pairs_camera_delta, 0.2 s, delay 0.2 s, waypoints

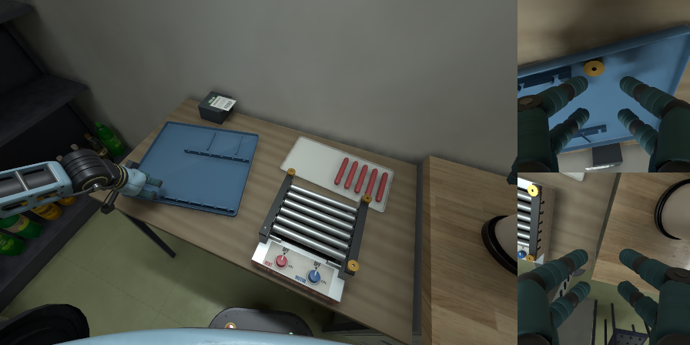R 408 24 325, 0 58 81, 99 10 -8, 28, tips 18 -22 131, 19 22 131, -19 22 131, -19 -22 131. L -323 35 665, 8 17 98, -90 -41 15, 29, tips 19 23 132, 19 -23 132, -19 -23 131, -19 23 131. Base. Camera 1346, 0 -59 -81

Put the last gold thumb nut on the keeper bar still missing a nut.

R: position x=+1 y=+0 z=+0 rotation rx=+0.1 ry=+0.1 rz=-0.1 thumb thumb_x=+0 thumb_y=+0 thumb_z=+0 middle middle_x=+0 middle_y=-1 middle_z=+0 ring ring_x=+0 ring_y=+1 ring_z=+0 | L: position x=-12 y=+2 z=+13 rotation rx=-0.2 ry=+0.1 rz=+0.1 thumb thumb_x=+0 thumb_y=-1 thumb_z=+0 index index_x=+0 index_y=+0 index_z=+0 middle middle_x=+0 middle_y=+0 middle_z=+0 ring ring_x=+0 ring_y=-1 ring_z=+0 | base forward=+0 left=+0 turn_left=+0.0
